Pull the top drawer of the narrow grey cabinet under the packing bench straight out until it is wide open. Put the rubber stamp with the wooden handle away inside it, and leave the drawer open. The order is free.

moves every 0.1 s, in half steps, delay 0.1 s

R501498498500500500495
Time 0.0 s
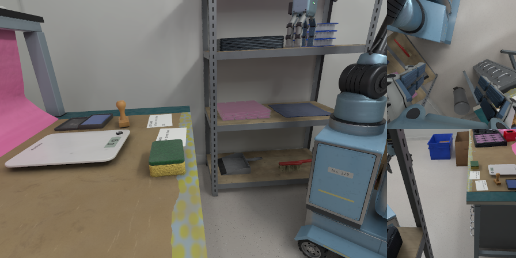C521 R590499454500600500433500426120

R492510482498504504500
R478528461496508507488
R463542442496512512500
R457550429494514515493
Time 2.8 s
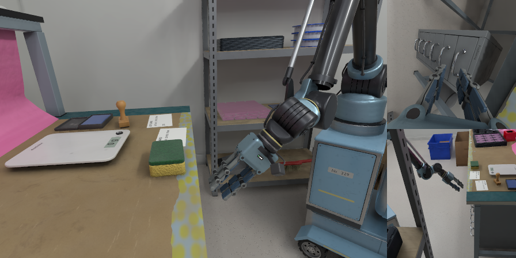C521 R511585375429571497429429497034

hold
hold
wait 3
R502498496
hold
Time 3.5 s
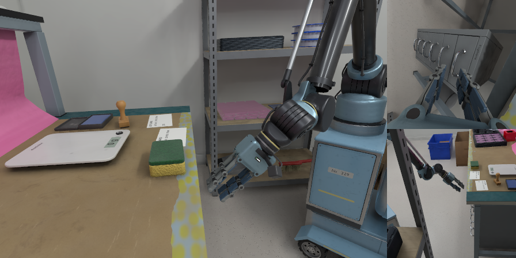C521 R511585375430571497429430497034

hold
R498500499
R480514496500502500500
R459530492
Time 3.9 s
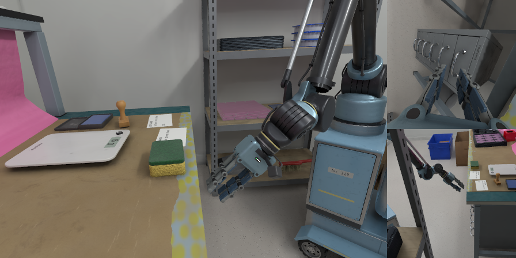C521 R509587374430571498429430497034

R447540492
R446544491499500502500
R449542493
R454538496
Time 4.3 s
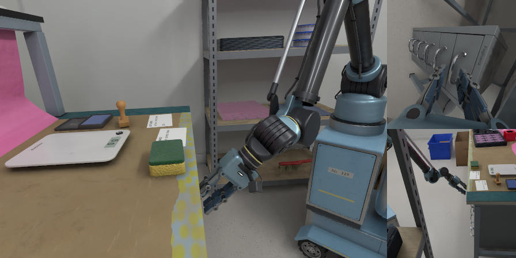C521 R497596373429571498429429498034

R465532497
R474526497
R486514497
hold
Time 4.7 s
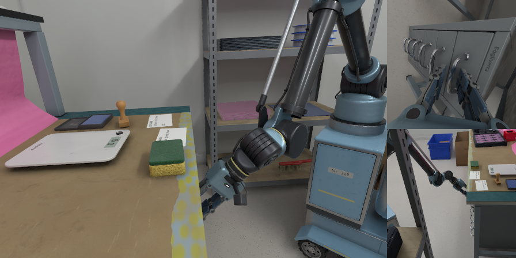C521 R491602372429571498430429498034

hold
R502498501500500500466
hold
hold
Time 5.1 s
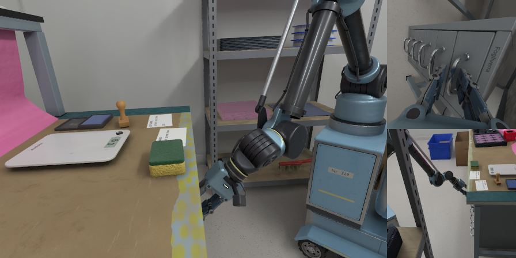C521 R491602373429571498429429498021

R501498498
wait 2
R504498497
R519498499499502497500
R537498499498502495500
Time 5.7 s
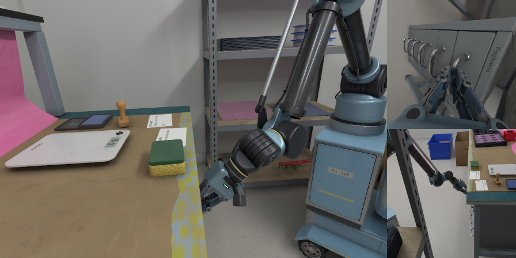C521 R492602373429570498430429497012

R561498501500502491500
R580498500499502488500
R593498500499502486500
R599498501498502483500
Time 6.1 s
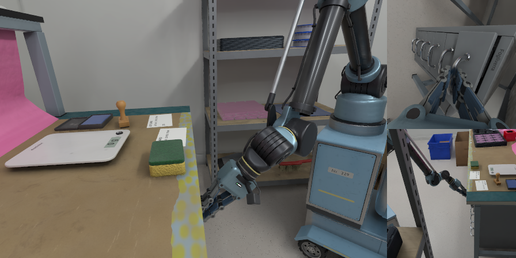C521 R505602373432574499426432497012

R605498500498500483500
R603498499497500485500
R603498499497502485500
R603498499498502483500
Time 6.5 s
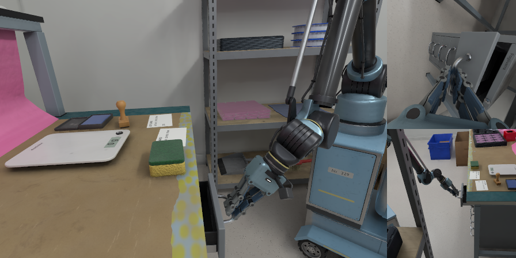C521 R526602374440580499420440497013

R606498498498500483500
R606498498495500484500
R602500496497500485500
R599500497498502483500
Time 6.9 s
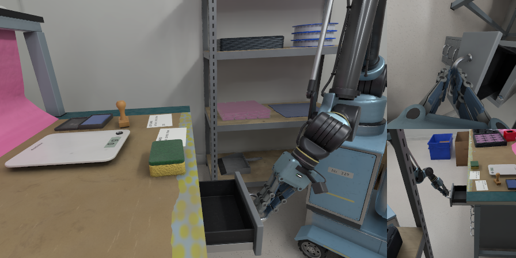C521 R548602375448585500415448496013

R589500496497502485500
R575500495496500486500
R556500494497500489500
R540500494496502491500
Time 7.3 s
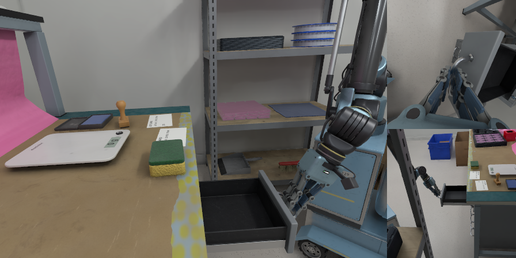C521 R565602375455589500411455496013

R523500492
hold
hold
hold
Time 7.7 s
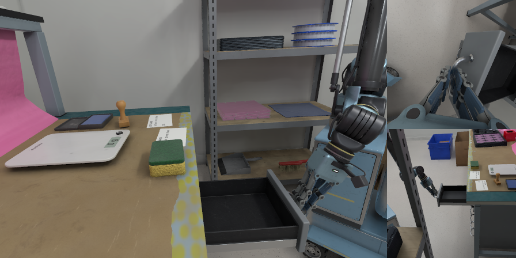C521 R569602376457590500410457496013

R502500492496502498517
hold
hold
hold
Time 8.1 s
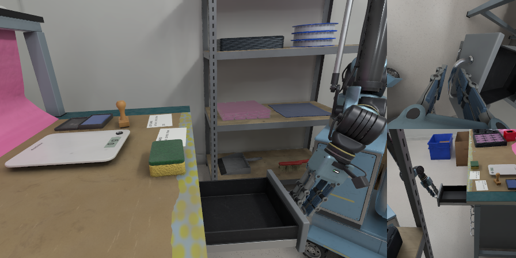C521 R569602375457590500410457497030

R507486499498500499500
R519462499
R520436501
R512412507501500498500
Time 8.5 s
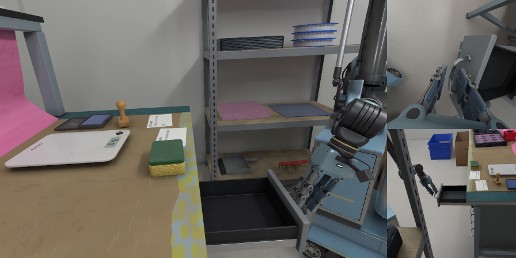C521 R572594375458591499409458498030

R492402511500500496503
R466404516500500496500
R447408519498500495504
R440408518498500495500
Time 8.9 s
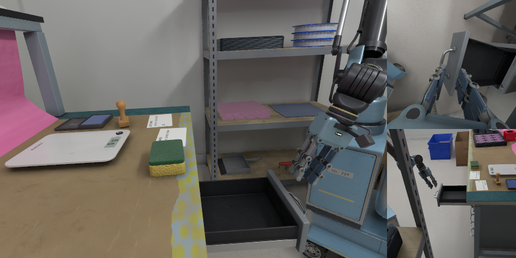C521 R566573378462592499408462498036

R439408520500500496500
R439408520500500496500
R438408519500500496504
R438408519500500496500
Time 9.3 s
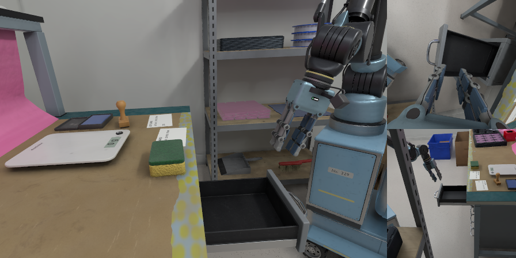C521 R552553383467594499406467498040

R435410520501500494500
R431414519501500494500
R425420521500500496504
R420426523500500496500
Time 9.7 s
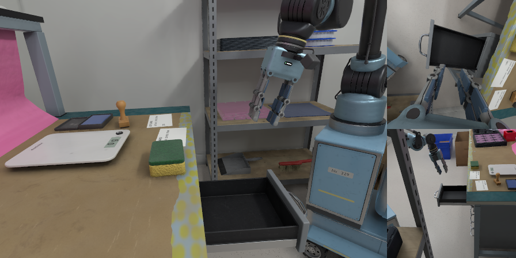C521 R538534387473596499404473498044

R412434523500500496500
R405440524500500496500
R403448525500500496505
R398458525501500494500
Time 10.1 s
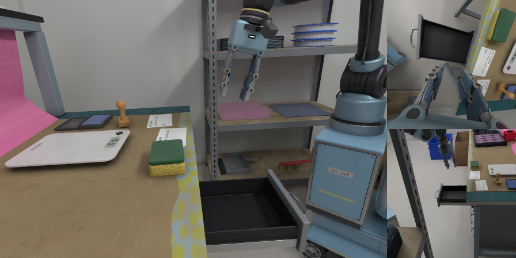C521 R518520393478597499403478498049

R395468525501500494500
R393476526500500496500
R391484525500500496504
R389490524501500494500
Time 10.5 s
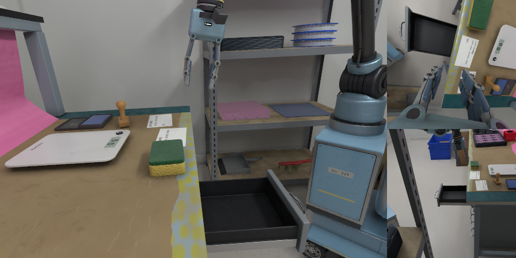C521 R495515399483599499401483498053

R390494527501500494500
R391496525498500495500
R391498525498500495504
R391498525500500496500
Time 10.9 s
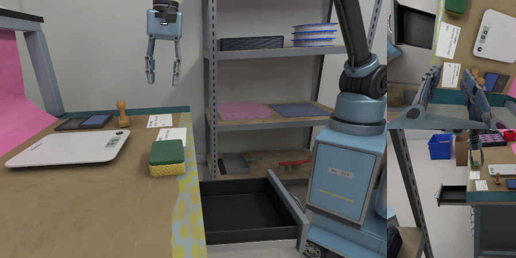C521 R471514405489599498401489498057

R396496524500500496500
R403496520500500496500
R412498521502500496503
R431498515501500498500
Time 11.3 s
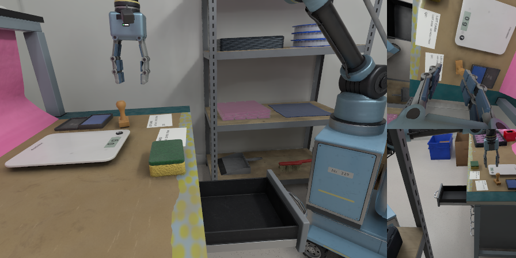C521 R449513410494600499400494498060

R453498511
R478500504500500500500
R496500498
hold
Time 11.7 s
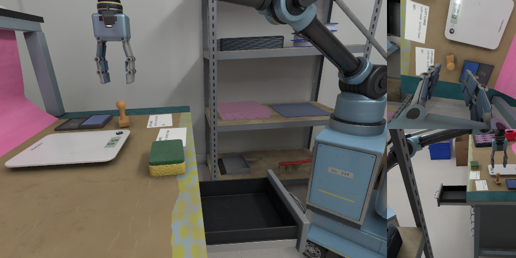C521 R443514412495600499400495498060

hold
hold
R502520496
R500542496
